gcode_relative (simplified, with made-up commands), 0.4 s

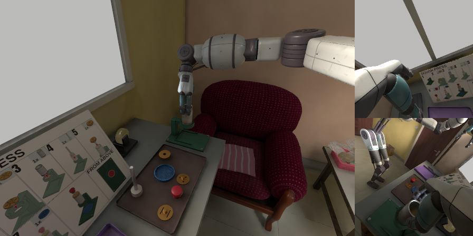R 530 -710 192, 0 0 -100, 8 100 0, 43, tips 21 26 153, 35 89 155, 9 89 154. L 761 -54 503, 0 0 -100, -100 0 0, 119, tips 22 14 152, 30 -130 154, 6 -130 154. Camera 473 1 584, 12 -84 -53, -99 -14 -1

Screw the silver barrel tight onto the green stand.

T1 G91 G1 X0.2 Y0.3 Z-0.2 A0.2 B0.1 C-42.1 S28.7
T2 G91 G1 X0.0 Y-0.1 Z0.0
